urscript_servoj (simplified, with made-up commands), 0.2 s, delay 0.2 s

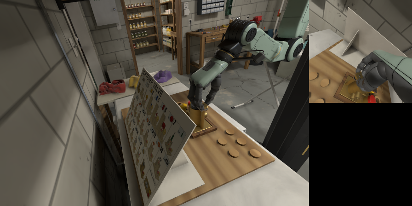R joints -39 -4 121 -7 -79 10, 441 285 156, 2 2 -100, 88 47 3, 14, tips 13 39 148, 32 73 150, 6 72 149, -13 52 67. Torso joints 806. Base. Camera 500 752 476, 24 -80 -55, -97 -20 -13
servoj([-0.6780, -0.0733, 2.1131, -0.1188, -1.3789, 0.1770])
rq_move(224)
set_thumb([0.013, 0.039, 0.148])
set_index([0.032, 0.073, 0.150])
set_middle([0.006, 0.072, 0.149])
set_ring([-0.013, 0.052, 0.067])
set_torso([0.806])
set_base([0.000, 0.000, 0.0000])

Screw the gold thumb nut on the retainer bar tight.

servoj([-0.8146, -0.0404, 2.0801, -0.4121, -1.4936, 0.6003])
rq_move(254)
set_thumb([0.029, 0.075, 0.133])
set_index([0.028, 0.055, 0.143])
set_middle([0.007, 0.056, 0.142])
set_base([0.000, 0.000, -0.0001])
